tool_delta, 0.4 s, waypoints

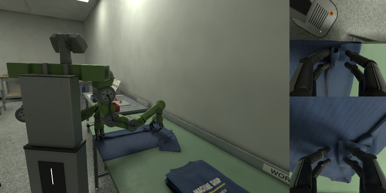R 113 579 1265, -11 96 25, -91 -20 36, 37, tips 19 -26 147, 18 27 146, -18 27 146, -18 -27 146. L -345 584 1112, -3 98 18, -49 -17 86, 37, tips 18 26 147, 18 -26 147, -18 -27 147, -18 27 147. Base. Camera 1435, 1 22 98, 100 -3 0

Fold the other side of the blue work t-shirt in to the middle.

R500496498500500500499t500500500i500499500m500499500r500501500 L500494498500500500499t500500500i500500500m500500500r500500500 B500500500
